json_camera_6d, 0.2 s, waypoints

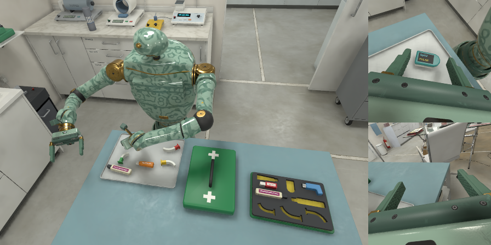R -515 146 963, 27 82 -50, -96 22 -16, 110. L -284 87 1146, -43 3 90, 79 -46 39, 75. Base. Camera 931, -4 -70 -72
{"right": {"position": [-0.515, 0.146, 0.963], "rotation": [0.018, -0.524, -0.852, -0.962, 0.223, -0.158], "gripper": 0.110}, "left": {"position": [-0.284, 0.087, 1.146], "rotation": [-0.430, -0.886, -0.173, 0.794, -0.462, 0.394], "gripper": 0.075}, "base": [0.000, 0.000, 0.000]}

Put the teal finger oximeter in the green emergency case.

{"right": {"position": [-0.515, 0.145, 0.962], "rotation": [0.016, -0.523, -0.852, -0.961, 0.226, -0.157], "gripper": 0.110}, "left": {"position": [-0.288, 0.094, 1.167], "rotation": [-0.433, -0.884, -0.178, 0.786, -0.467, 0.406], "gripper": 0.074}, "base": [0.000, 0.000, 0.000]}
